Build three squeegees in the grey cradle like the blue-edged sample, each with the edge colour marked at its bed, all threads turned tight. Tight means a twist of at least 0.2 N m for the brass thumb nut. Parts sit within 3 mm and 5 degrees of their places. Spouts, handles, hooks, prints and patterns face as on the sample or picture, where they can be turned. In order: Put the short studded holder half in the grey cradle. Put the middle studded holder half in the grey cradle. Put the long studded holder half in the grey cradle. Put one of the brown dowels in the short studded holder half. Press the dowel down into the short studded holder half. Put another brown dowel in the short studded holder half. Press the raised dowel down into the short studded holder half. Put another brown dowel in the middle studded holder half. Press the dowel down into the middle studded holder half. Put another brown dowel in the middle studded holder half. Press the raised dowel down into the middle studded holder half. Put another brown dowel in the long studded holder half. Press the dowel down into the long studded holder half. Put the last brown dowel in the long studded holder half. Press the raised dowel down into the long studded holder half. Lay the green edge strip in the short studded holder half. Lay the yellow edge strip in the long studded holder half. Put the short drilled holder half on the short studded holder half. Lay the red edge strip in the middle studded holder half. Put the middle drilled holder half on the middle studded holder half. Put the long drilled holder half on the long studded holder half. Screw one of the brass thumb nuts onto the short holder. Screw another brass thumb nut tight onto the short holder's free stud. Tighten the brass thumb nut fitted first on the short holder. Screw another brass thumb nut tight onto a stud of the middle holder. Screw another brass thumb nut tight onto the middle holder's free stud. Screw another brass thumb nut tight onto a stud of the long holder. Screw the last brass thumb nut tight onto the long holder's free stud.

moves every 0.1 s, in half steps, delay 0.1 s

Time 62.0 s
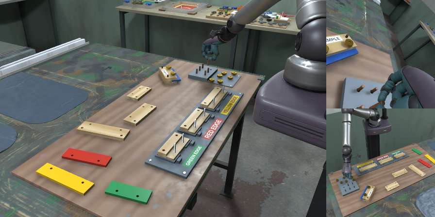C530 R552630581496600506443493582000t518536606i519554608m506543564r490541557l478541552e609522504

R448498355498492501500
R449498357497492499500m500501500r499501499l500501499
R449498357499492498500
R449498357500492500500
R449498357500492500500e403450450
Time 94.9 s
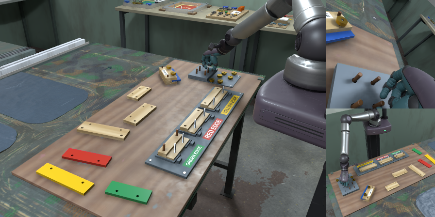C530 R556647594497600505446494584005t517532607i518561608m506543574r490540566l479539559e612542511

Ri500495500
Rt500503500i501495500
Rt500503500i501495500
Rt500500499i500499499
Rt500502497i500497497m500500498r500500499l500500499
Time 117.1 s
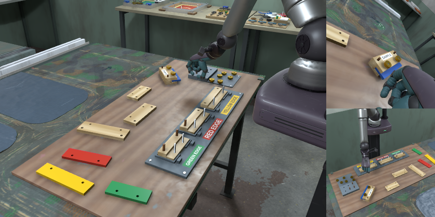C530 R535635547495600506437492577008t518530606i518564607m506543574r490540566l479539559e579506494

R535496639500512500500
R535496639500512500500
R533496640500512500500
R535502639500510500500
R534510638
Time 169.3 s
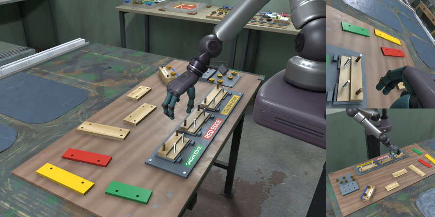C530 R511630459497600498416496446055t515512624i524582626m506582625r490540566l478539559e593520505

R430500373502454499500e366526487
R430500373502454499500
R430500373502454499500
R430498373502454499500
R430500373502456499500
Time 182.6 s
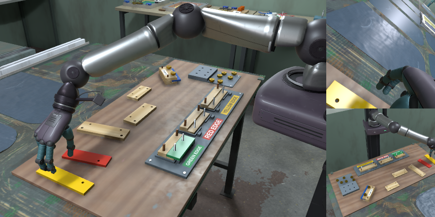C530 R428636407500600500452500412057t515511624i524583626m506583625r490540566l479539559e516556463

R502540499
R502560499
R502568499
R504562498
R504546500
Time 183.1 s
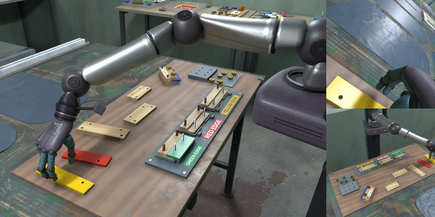C530 R428645407500600500452500412055t515512624i524582626m506582625r490540566l479539559e515561462

R504528500
hold
hold
R503500501
Ri499499500
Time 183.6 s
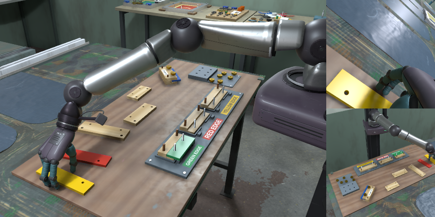C530 R428651407500600500452500412055t515512624i524582626m506582625r490540566l479539559e515565461

hold
Rt500505500i499495500m500495500
Ri500495500
Rt500505500i500495500
Rt500504500i500495500m500495500
Rt500504500i500495500
Rt500504500i500494500m500495500
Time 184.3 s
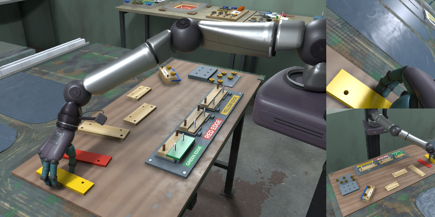C530 R428651407500600500452500412046t515516624i524578626m506576625r490540566l479539559e515565461

Rt500499500i500494500m500501500
Ri500494500m500501500
Ri500494500
Ri500493499
Rt500504500i499497499m500499500
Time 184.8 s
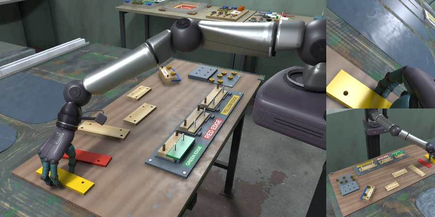C530 R428651406500600500452500412043t515515624i524573626m506575625r490540566l479539559e515565461

Rt501509499i499496499m500496499r500501498l500500499
Rt501514498i499495499m500495499r500500497l501500497
Ri499494499m500495499
R503490501t501513498i499492499r500500497l501501497
R503472501r500500497l501500497
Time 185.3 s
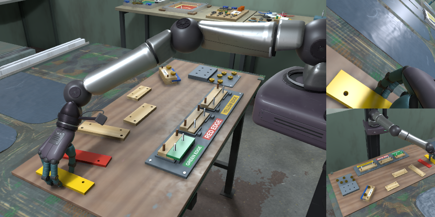C530 R428651407500600500452500412040t515518624i524572626m507573625r490540563l479539557e515565461

R505440502m499495499r500500497l500500498
R509404505r500500497l500500498
R527392519
R554402540500496500500r500501497l500501498e542426569
R581432564500488500500
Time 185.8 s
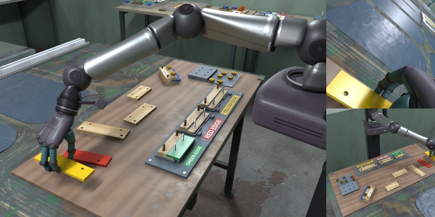C530 R429637408500600500452500412040t515518624i524572626m506573625r491540559l479540553e516556464

R599460582500480500500
R609482589500470500500r499501499l500501499
R612494592500464500500
R612496592500458500500
R612498592499456498500r500501499l500501499
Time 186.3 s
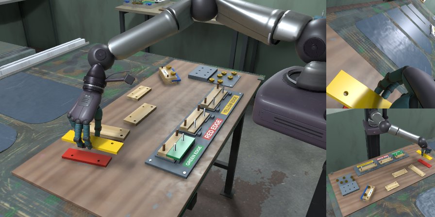C530 R449631425499600500467500406040t515518624i524572626m506573625r490542557l478541552e529548483

R615498593499454498500e576508568
R615498593499454498500e576514563
R615498593500454500500e579508558
R615498593500454500500e576504551
R613498594499454498500e575500544
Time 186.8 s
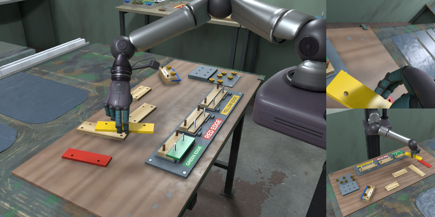C530 R470630444499600500497500400040t515518624i524572626m506572625r490542556l478542551e545548497

R613500594499454498500
R613500594499454498500
R613500594499454498500
R613498594499454498500
R615498593502454499500e571492524
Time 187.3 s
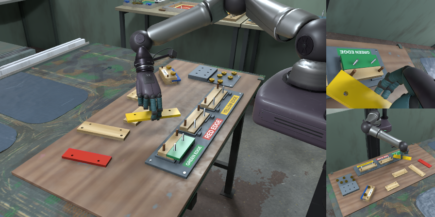C530 R492630463499600500528500404040t515518624i524572626m506572625r490542556l478542551e560547506

R615500593502454499500
R612500592500454500500
R613500594499454498500
R613498594499456498500
R613498594501456497500e567484509
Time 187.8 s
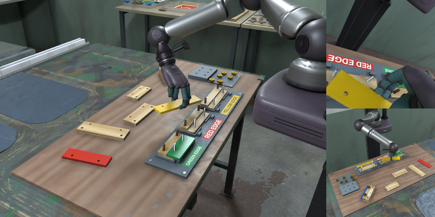C530 R514630482499600500556500417040t515518624i524572626m506572625r490542556l478542551e575544510

R612498592501454497500e572482507
R612500592502454499500e569484504
R612500592500454500500e572480500
R612500592499458498500e573480498
R612498592499464498500e569478495
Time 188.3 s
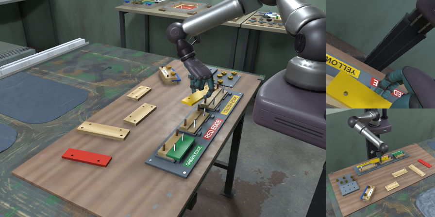C530 R536631500499600500579501439040t515518624i524572626m506572625r490542556l478542551e589541512

R609502589501472497500e569482493
R602508583502482499500e564488493
R584518567502488499500t500512498r500501500e552500495
R559526547
R535526527
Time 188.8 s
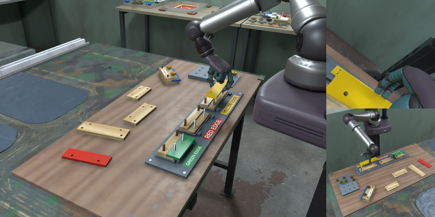C530 R556632518500600500588500452039t514518624i524572626m506573625r490543556l478542551e603538511

hold
R506508504
hold
hold
hold
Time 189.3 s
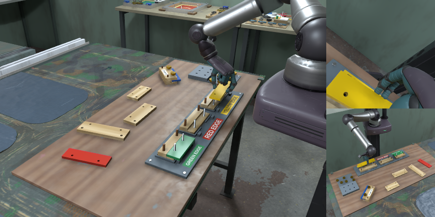C530 R559635520500600500588500453039t514518624i524572626m506573625r490543556l478542551e605539511

hold
hold
R500498496
R500498494
hold
hold
R499498498
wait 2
R501498497500502500500
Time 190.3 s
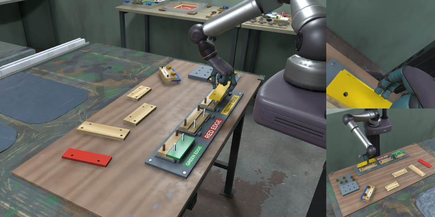C530 R558635520500600500588500453039t514518624i524572626m506573625r490543556l478542551e605539511

R504498498499506498500
R504498498501506497500
R504500498t502512498
R501504497
R501506497
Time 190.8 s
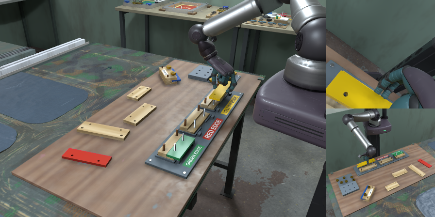C530 R559635520501600500587499450039t514518624i524572626m506573625r490543556l478542551e605539511

R499508498
R500510500
R502510499
R501512497
R501510497
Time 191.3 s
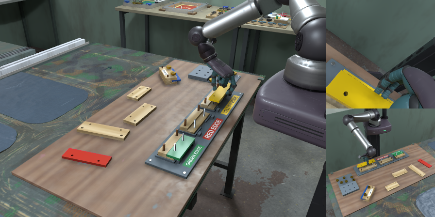C530 R559638520501600501587499450039t515518624i524572626m506573625r490543556l478542551e605540512

R501512497
R501512497
R501512497
R499510498
R500510500
